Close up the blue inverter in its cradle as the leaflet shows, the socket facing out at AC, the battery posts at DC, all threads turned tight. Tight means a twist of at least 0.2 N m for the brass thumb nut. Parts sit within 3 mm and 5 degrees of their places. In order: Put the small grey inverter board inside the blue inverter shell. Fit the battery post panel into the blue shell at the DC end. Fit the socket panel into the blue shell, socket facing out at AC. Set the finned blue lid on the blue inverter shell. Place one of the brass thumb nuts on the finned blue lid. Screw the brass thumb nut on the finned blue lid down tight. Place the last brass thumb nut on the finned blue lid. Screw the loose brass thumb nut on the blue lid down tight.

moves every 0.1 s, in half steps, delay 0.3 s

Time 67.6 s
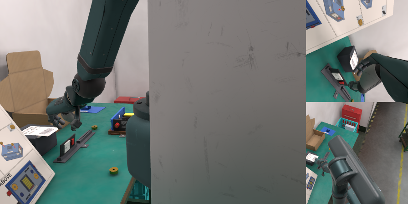C515 R436572427498582558404483520029t515525624i521569626m504569625e506463355

hold
hold
R500498500
hold
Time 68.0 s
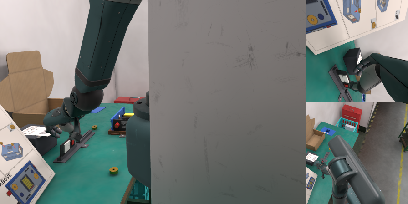C515 R435578425497580560402485516029t515525624i521569626m504569625e504468356

hold
R499512501
R500524503499500499500
R500528503
R500526500
R499522499
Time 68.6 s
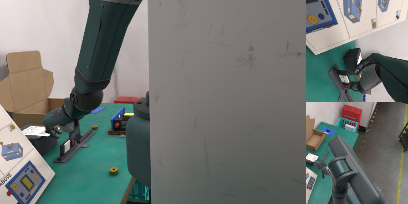C515 R434579425497580560402485516029t515525624i521569626m504569625e504469356

R500520497
R500512500
hold
hold
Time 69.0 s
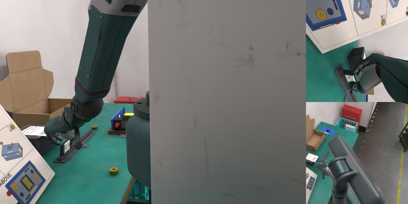C515 R434585426498580560402486516029t515525624i521569626m504569625e502473357

hold
Rt500505500i500494500m500495500
hold
Ri500494500m500495500
Rt500504500i500494500m500495500
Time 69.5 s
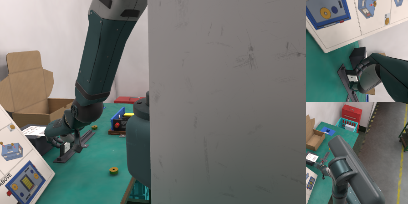C515 R434586426498580560402486516029t515525624i521569626m504569625e502475357

Ri500494500m500495500
Rt500503500i500494500m500495500
Rt500504501i500495500m500495500
Rt500504500i500499499m500495500
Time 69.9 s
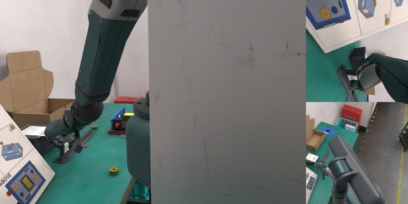C515 R434586426498580560402486516016t515531624i521561626m504562625e502475357

Rt500505500m501500500
Rt500506500
Rt500505500
Rt500505500m500500499
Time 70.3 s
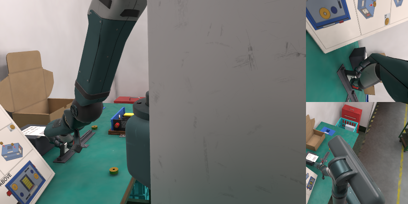C515 R434586426498580560402486516008t515535625i521558626m504558626e502475357

Rt500503499i500498500m500497499
Rt501507497i499494498m500495498
Rt501511495i499491497m500494498
Rt501512496i499491497
hold
Rt501511496m500495498
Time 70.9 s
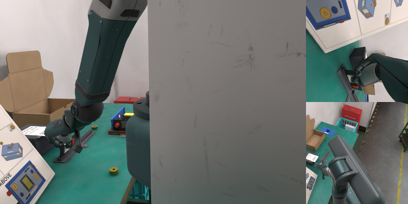C515 R434586426498580560402486516003t515540624i521558625m504559626e502475357

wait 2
R501490499
R501480499
R501464499
R504454499501500499500
R517442498
R535436497500502497500
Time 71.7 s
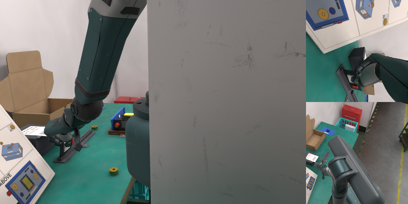C515 R434584426498580560402486516003t515540624i521558625m504558625e502473357

R562446493500504497500
R587462489500506494500
R598476490499508493500
R602484491499510493500
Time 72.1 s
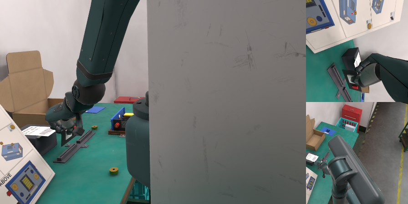C515 R438573425499580560402487516003t515540624i521558625m504558625e506462354

R605486491499510493500
R605486491499510493500
R605486491499512493500
R605486491499512493500
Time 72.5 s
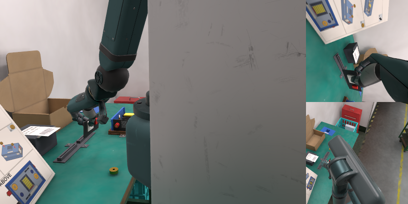C515 R458566422505580560403490521002t515540624i521558625m504558625e515450353

R603486493499512493500
R603486493497514494500
R595488493497514494500
R582490494499512496500
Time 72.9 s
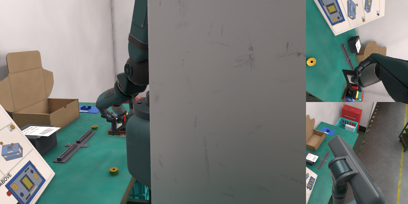C515 R480563420514580559404495529002t515540624i521558625m504558625e524441352

R564492497499508496500
R545494498499506496500
R527496499
hold
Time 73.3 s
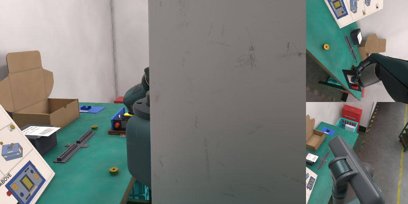C515 R500560418521580556407498538002t515540624i521558625m504558625e533435351

hold
hold
R501500501
hold
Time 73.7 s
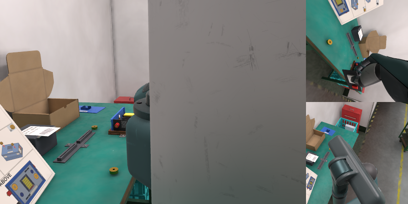C515 R506560417525580555409500540002t515540624i521558625m504558625e536434350

R501500501
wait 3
B502500501
B505500503
B509500506
B513500508
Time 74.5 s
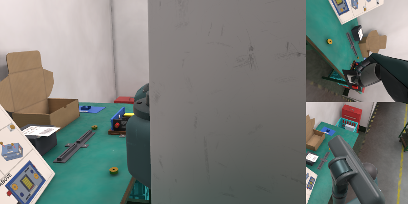C515 R506560418525580555409500540002t515540624i521558625m504558625e536434350

B517500510
Rt500511496i500492497 B520500513
B524500515
B527500517
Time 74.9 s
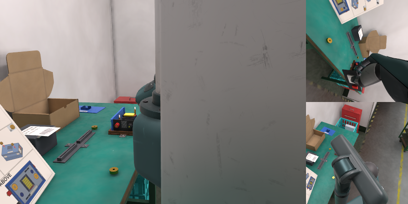C515 R507560419524580555408501539002t515540624i521558625m504558625e538434353

B531501520
B534501522
B537501522
B541501524
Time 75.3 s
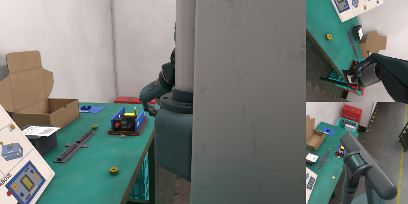C515 R509560424522580556406501535002t515540624i521557625m504558625e543434359

B544501526
R500500500 B547501528
B550501530
B553502533
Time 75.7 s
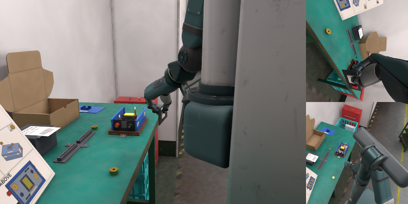C515 R511560432517580558404501528002t515540624i521557625m504558625e550434369

B555502534
B558502534
B560502536
B562502538
